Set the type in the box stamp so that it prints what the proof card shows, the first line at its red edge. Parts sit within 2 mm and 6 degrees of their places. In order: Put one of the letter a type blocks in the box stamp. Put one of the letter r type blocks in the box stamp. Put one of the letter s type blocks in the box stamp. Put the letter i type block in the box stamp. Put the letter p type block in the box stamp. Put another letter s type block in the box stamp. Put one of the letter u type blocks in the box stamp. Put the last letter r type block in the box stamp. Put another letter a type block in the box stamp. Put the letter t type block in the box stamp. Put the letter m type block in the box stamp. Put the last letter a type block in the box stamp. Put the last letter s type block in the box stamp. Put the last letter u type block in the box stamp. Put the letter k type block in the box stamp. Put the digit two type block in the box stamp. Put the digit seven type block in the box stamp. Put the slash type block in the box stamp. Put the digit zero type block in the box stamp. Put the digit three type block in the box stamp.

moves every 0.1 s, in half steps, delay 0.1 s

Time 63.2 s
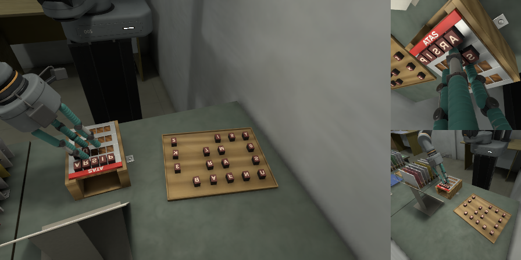C545 R444612344537592515414539467031e414502375

R552470506500502500500
R584480509
R602490509500504500508
R609498512
R609504512500504500500
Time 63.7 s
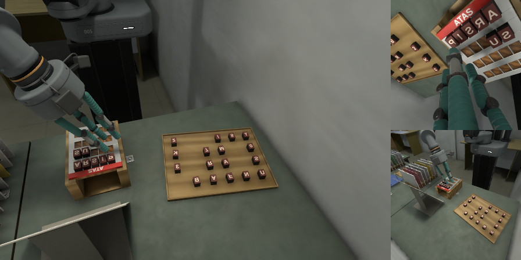C545 R457606346537592514414539468031e424498379

R610508510
R610512510498504500500
R610516510
R607520512498504498500
R606524509
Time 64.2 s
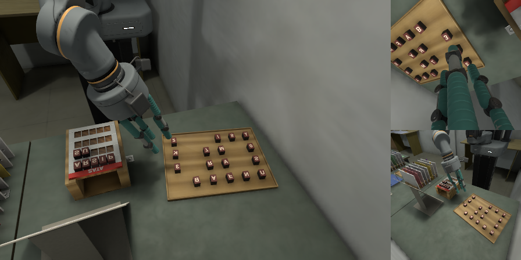C545 R489608350536592513412539471039e444501380

R604530509498504498500
R600538509
R590544508498504500500
R570548506
R546546503498504498500
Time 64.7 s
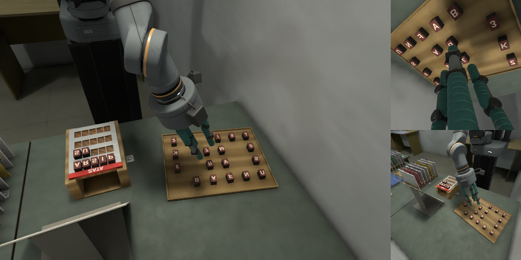C545 R516617353537592512412539473039e463510381

R522536500498504498500
R506526499
R500512498
hold
hold
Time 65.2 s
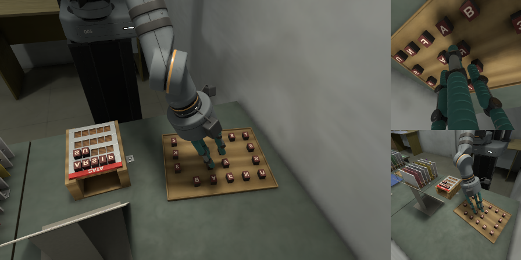C545 R523626354537592511411539475039e469517380

hold
hold
R500514496502500500500
R501526492504500500500
R501526494
R500518498
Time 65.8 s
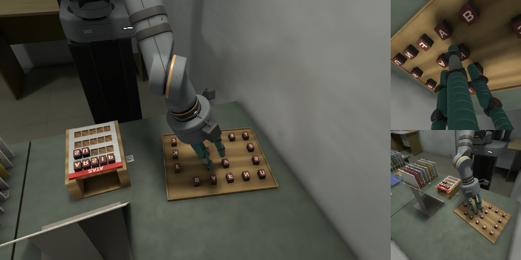C545 R523629353537592512411539475039e469520378

R500508500
hold
hold
R500500500500500498486
hold
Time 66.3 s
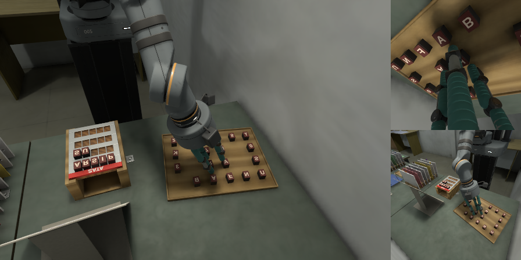C545 R523631353537592512411539476039e470522377

R500500500500500500500
hold
hold
hold
hold
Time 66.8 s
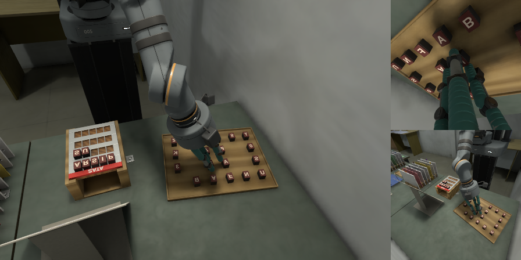C545 R523631353538592512412540476027e470522377

hold
R500486500500500500495
R498472500
R490454501
R478442500500498500500
R454434497500496500505
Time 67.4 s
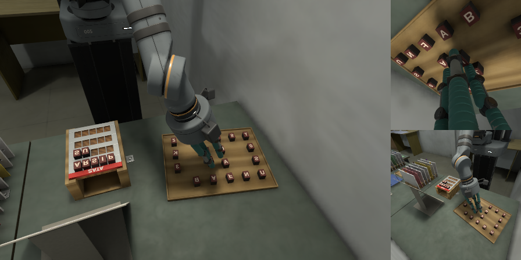C545 R522626353538592512412540476027e468517379

R430434494
R410444494502498500500
R400456493502496502500
R398468493
R396474493502496500500
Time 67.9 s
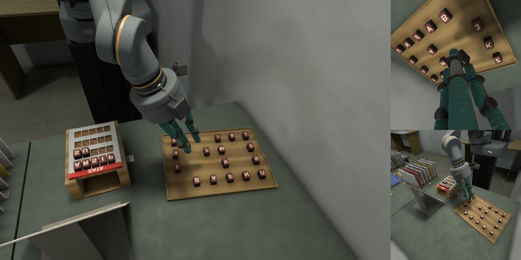C545 R506611351538592512412540474026e453503381

R392480492502496500500
R390484492
R392490492502498502500
R394494493502496502500
R394500493
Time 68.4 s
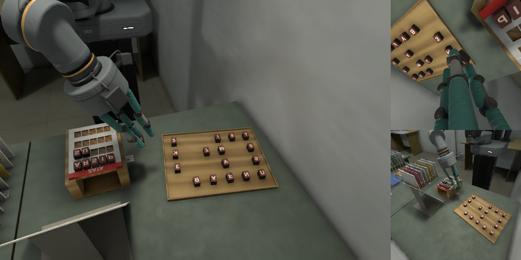C545 R475604348537592513413540471026e434497381

R398504491500498500500
R416510493500498500500
R436514495500496500500
R462516498
R478516500
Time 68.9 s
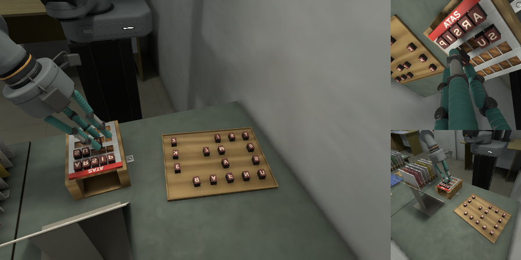C545 R451606346537592514414540469026e418498378

hold
R498504500500500502500
hold
hold
hold
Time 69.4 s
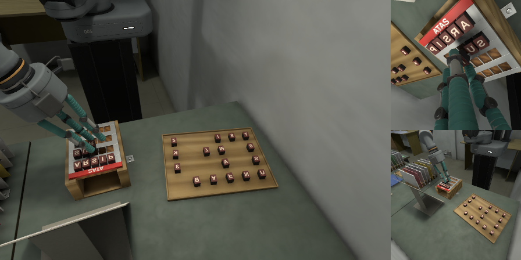C545 R448608346537592514414539469026e417499377

R500504498
R500508498
R500512498
R500512500
R502512500
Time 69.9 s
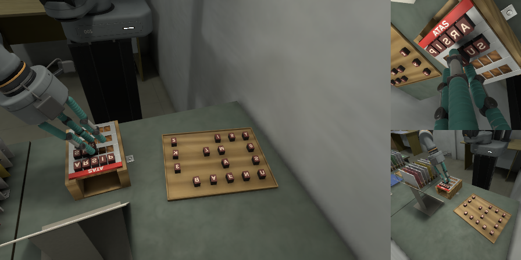C545 R448610346536592514414539468026e417500376

R502512500
R500512500
R498510500
R500506500
R500502500
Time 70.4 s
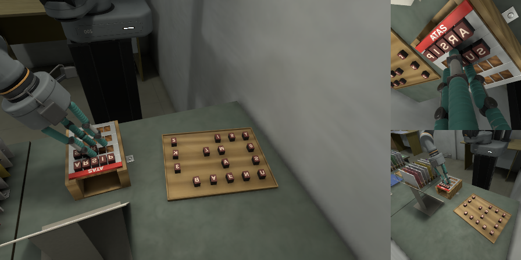C545 R448613346537592514414539468026e417501375

hold
hold
R500502500500500500510
R500502500500500500504
hold
R500500500
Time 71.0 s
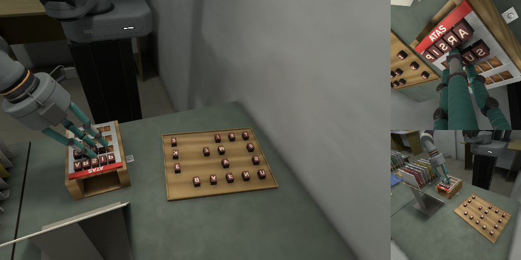C545 R448613346537592514414539468030e417501375

hold
hold
hold
hold
R500488500
R504474500
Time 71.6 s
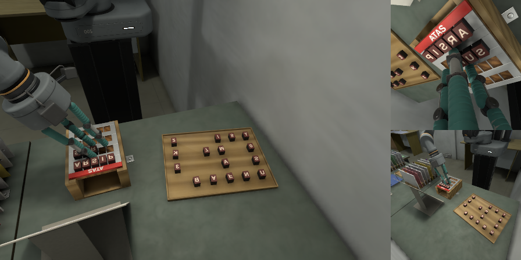C545 R448613346537592514414539468030e417501375

R524468499500502500500
R551470497500504500500
R579480494500506500500
R600490491500506500508e556502504
R608498491500508500500e562510501
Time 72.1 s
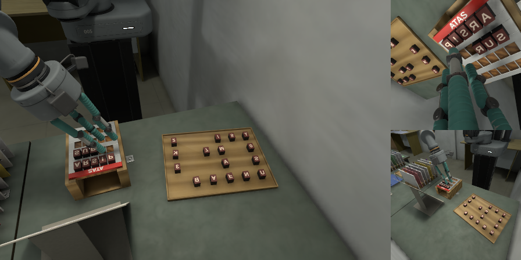C545 R458606345537592513413539471031e423498378

R606504491500508500500e566512499
R608508491498508500500e568516499
R608512491498508500500
R606516491498508500500
R606520491498508498500
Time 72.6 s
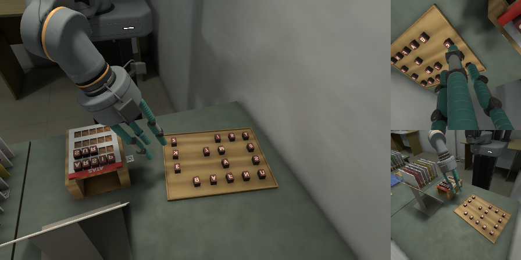C545 R487607344537592511411538477039e441502378

R606526491498508498500
R602530491498508498500
R596538490498510500500
R585546491498510500500
R565548493498508498500
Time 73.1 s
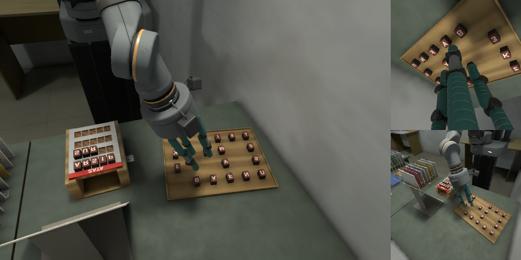C545 R514615342537592508409538484039e461513377

R543546493498508498500
R521536494496508498500
R506526497
R500512498
R498504498
